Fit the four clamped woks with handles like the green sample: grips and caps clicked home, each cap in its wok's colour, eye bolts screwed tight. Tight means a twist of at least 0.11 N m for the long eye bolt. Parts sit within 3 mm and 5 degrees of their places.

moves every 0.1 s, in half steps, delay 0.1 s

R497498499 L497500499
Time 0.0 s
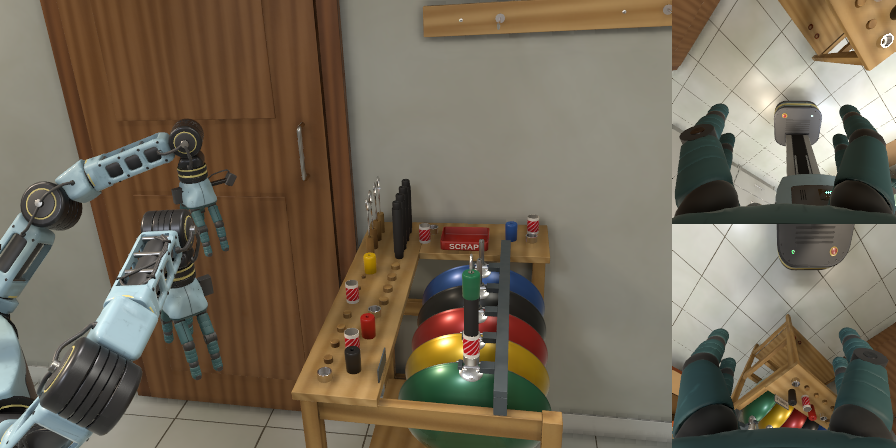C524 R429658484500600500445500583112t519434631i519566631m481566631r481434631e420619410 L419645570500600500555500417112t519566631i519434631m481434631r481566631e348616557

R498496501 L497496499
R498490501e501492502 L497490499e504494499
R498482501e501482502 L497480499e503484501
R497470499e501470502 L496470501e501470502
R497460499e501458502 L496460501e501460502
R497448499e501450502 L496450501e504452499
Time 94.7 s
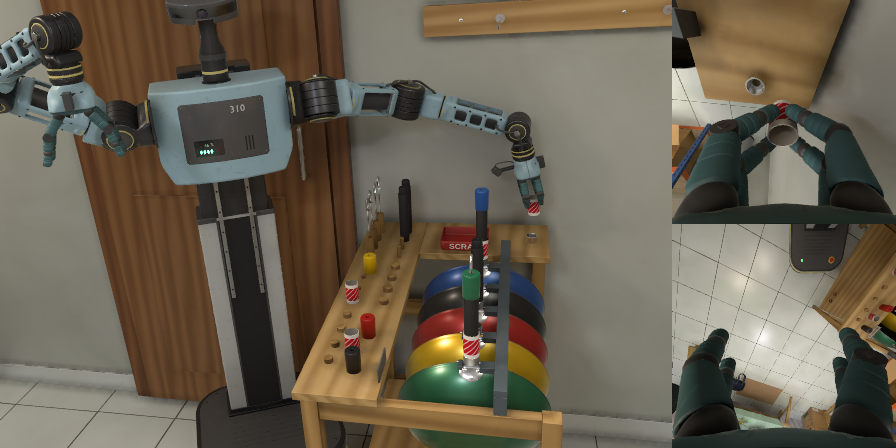C524 R376587550500600500597500523112t519434631i519566631m481566631r481434631e318561591 L621683680522597504507494600005t519509630i519488630m481487630r481511630e537609690

L436418381501526504500
L430412371500528504500e488476519
L428410367500528504500e497480508
L428408367500528504500e502486499
L426410368500530504500e514484486
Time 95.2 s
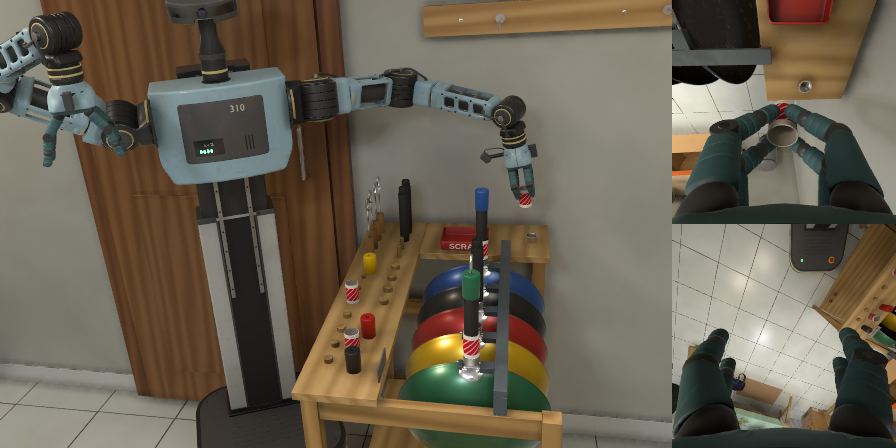C524 R376587549500600500597500523112t519434631i519566631m481566631r481434631e318560591 L608666656521598501525493597004t519508630i519488630m481488630r481510629e533602696

L427410365498530505500e519488478
L427410365498530505500e528488466
L427410365500528504500e535490452
L426410366500528504500e540490442
L425414364500530504500e544486430
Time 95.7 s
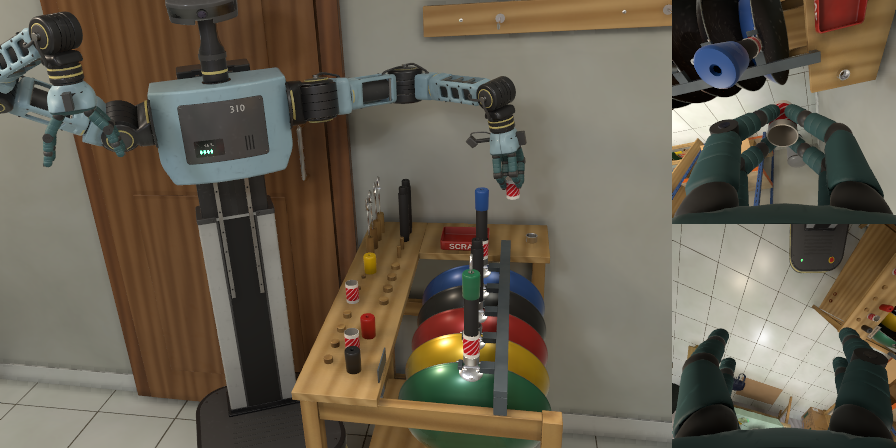C524 R376587549500600500597500523112t519434631i519566631m481566631r481434631e318561591 L594648628518598497544494590004t519508630i519488630m481488630r481510629e537599692

L423422360500530504500e544486419
L422438356500530504500
L421456353500530504500
L420476351500528504500
L422488356500526504500
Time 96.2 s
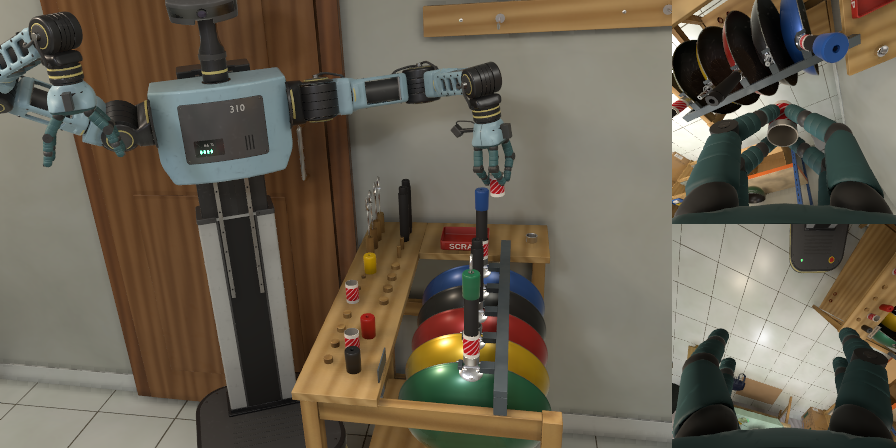C524 R376587549500600500597500523112t519434631i519566631m481566631r481434631e318560591 L579634598515599495562495578004t519508630i519488630m481488630r481510629e546596675

L429496369499524503500i500511495r500492497
L441498394499520503500
L457500426498514501500
L473500457498510501500
hold
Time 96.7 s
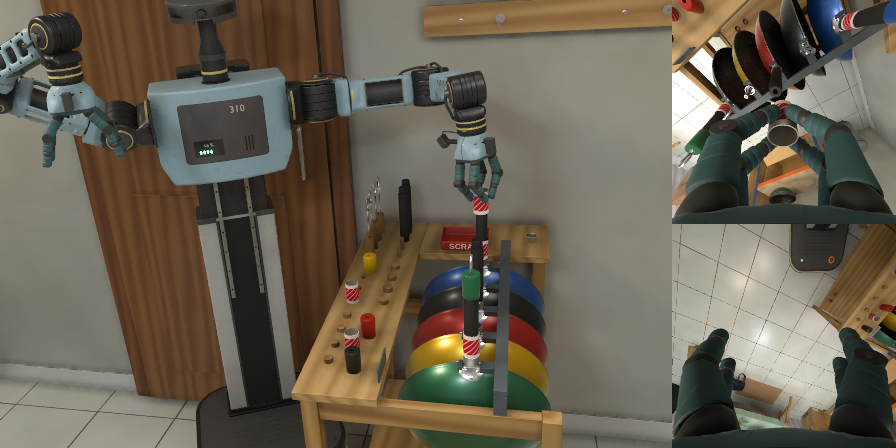C524 R376588549500600500597500523112t519434631i519566631m481566631r481434631e318561591 L566634575512599493573496569003t519508630i519489630m481488630r481510630e550593654

L495498493
L497498499500500500500
hold
hold
L499498503
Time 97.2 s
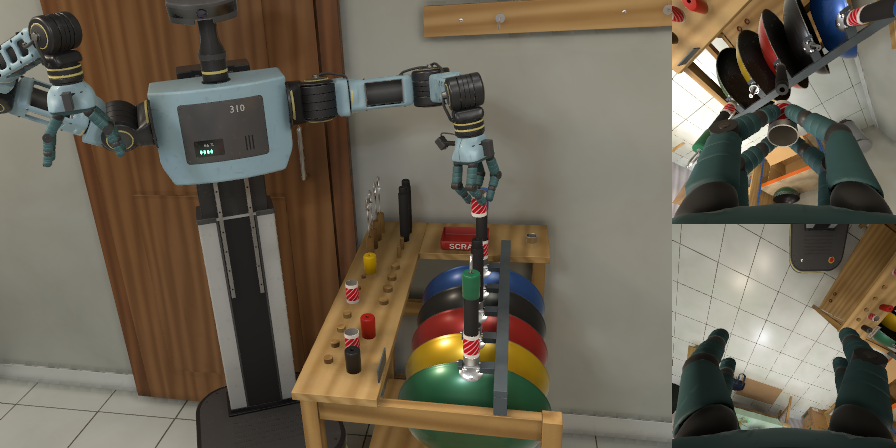C524 R376587549500600500597500523112t519434631i519566631m481566631r481434631e318561591 L565634573512599493574496568003t519508630i519489630m481488630r481510630e550593652

hold
hold
hold
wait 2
Re500500500 Le500510496
hold
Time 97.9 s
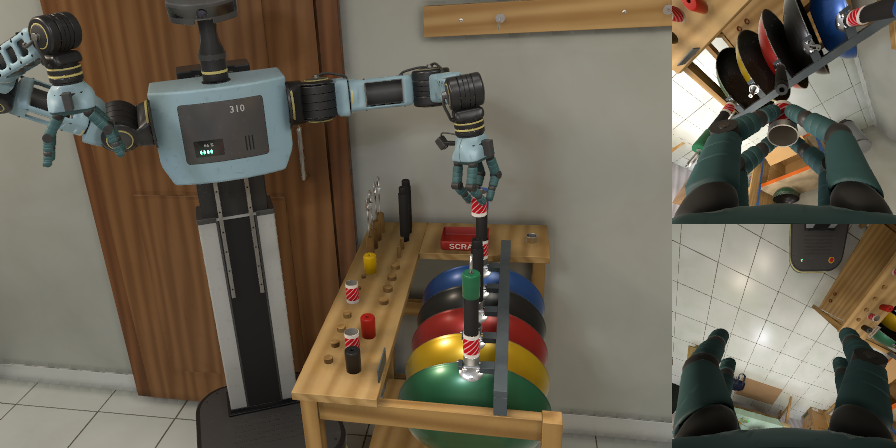C524 R376587549500600500597500523112t519434631i519566631m481566631r481434631e318561591 L565634573512599493574496568003t519508630i519489630m481488630r481510630e550593652

Re500500500 Le500520494
Re502498499 Le500522494
Le499526492
Re503502497 Le499528492
Le498530488
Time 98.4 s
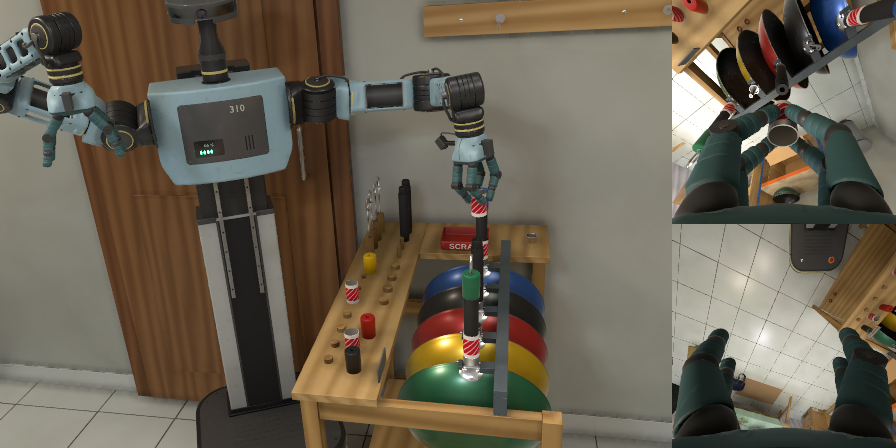C524 R376587549500600500597500523112t519434631i519566631m481566631r481434631e318561591 L565634573512599493574496568003t519508630i519489630m481488630r481510630e550596651

Le496538484
Le495544482
Le493550481
Le489560472
Le484570470
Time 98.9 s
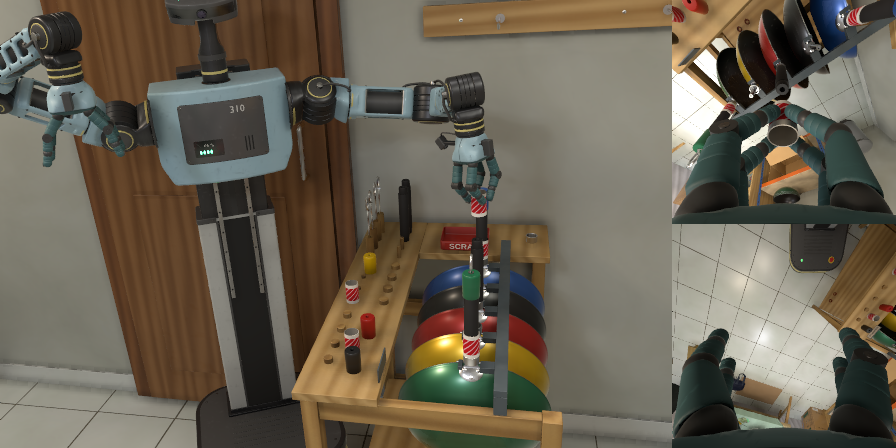C524 R376587549500600500597500523112t519434631i519566631m481566631r481434631e318561591 L565634573512599493574496567003t519508630i519489630m481488630r481510630e550604649

L499506503e481572467
L498520505e481562479
L496540506
L495562508
L495572508
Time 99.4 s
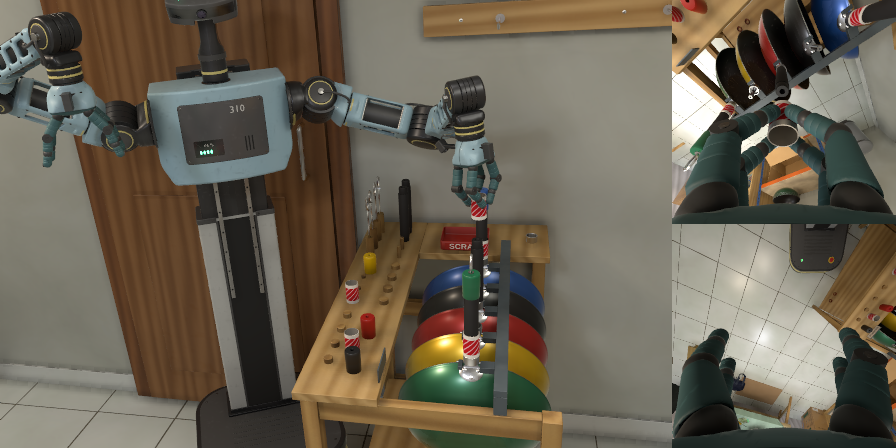C524 R376587549500600500597500523112t519434631i519566631m481566631r481434631e318561591 L565637573511599493574497568003t519508630i519489630m481488630r481510630e547616645

L497564508
L498552505
L497542503
L496538501
L498534501
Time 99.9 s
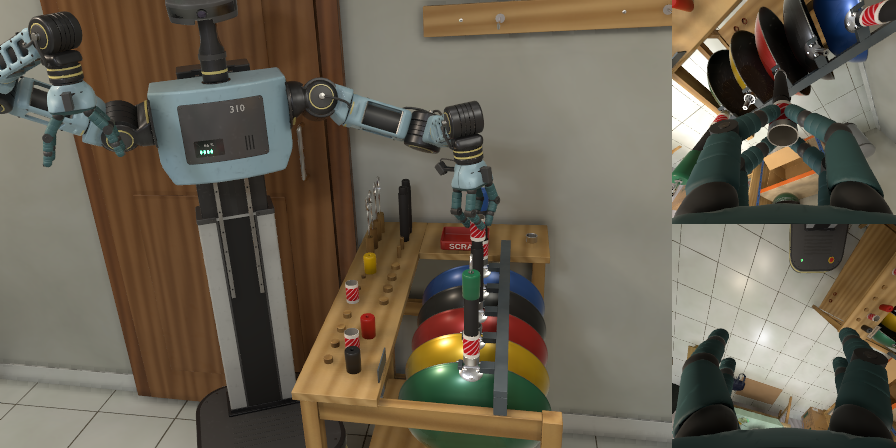C524 R376587549500600500597500523112t519434631i519566631m481566631r481434631e318561591 L565649574512599493574496568003t519508630i519489630m481488630r481510630e546620649

L498534501
L498538501
L498544501497500497500
L498544501491500493500
L497546503482500487500
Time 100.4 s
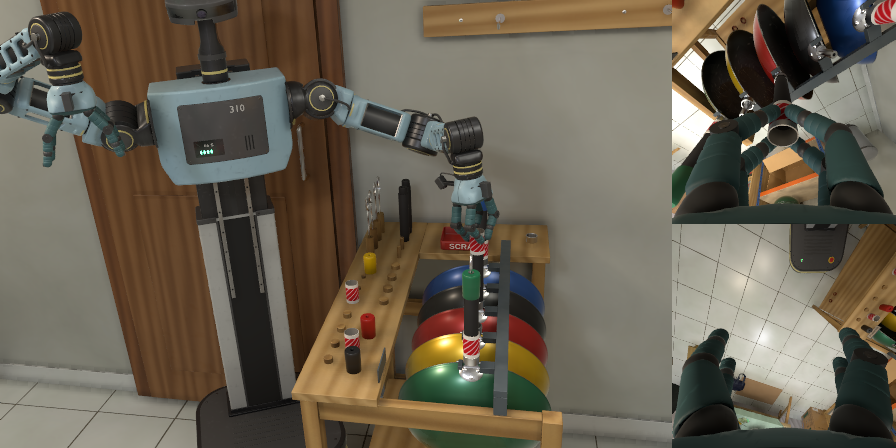C524 R376587549500600500597500523112t519434631i519566631m481566631r481434631e318561591 L565657574512599493574496568003t519508630i519489630m481488630r481510630e545622651

L496550506473500478500e485522563
L496556506463502471500e474534578
L495562504458502467500
L497564503458502467500i501509497r501492497
L497566503461502470500
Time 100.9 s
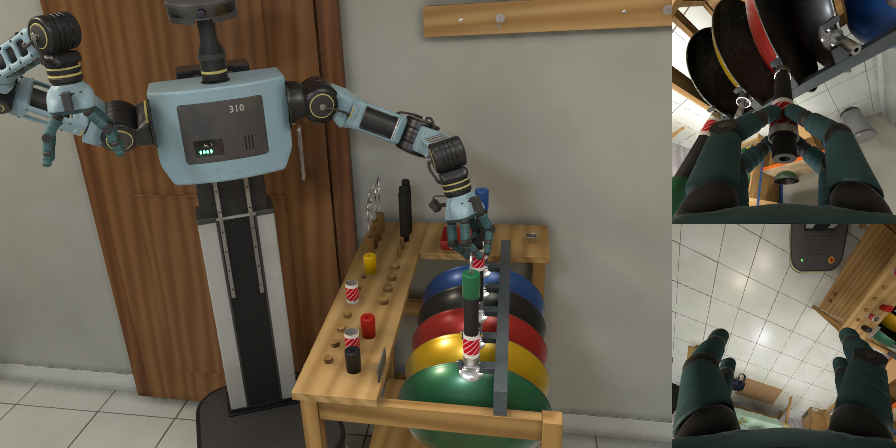C524 R375587550500600500597500523112t519434631i519566631m481566631r481434631e318561591 L564668574526593475574498568003t520508630i519489629m481487630r481512631e541627663

L499568503469500475500r500489494
L499568503478500483500e465530537
L498568501e481516522
L500568500e487512511
L500560500e489512504
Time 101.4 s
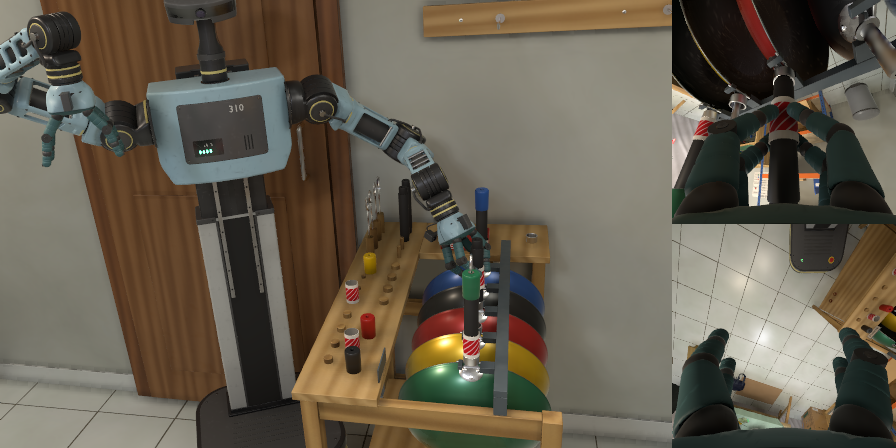C524 R375587550500600500597500523112t519434631i519566631m481566631r481434631e318561591 L564680575539582458573500568007t521510630i519487630m481485631r481514631e534634673

L502550499
L501536497
hold
hold
hold
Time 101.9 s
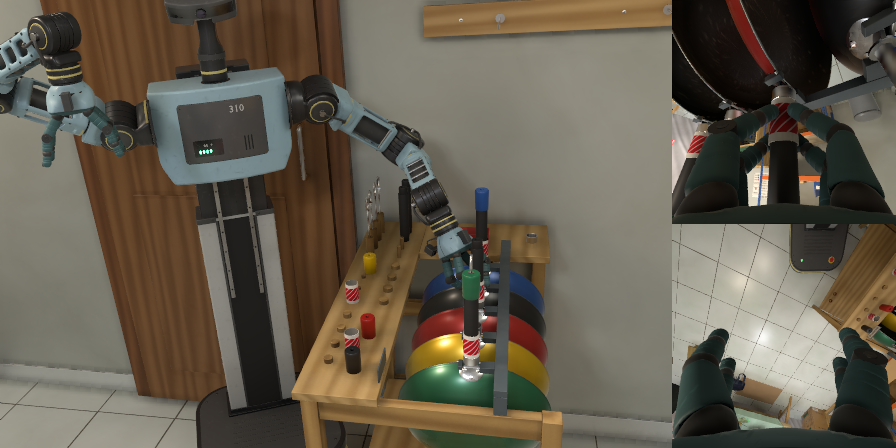C524 R375587550500600500597500523112t519434631i519566631m481566631r481434631e318561591 L564688575539582458574500568008t521511631i519487630m481485631r481515631e533636673

Lm500514494r500486495
hold
hold
hold
hold
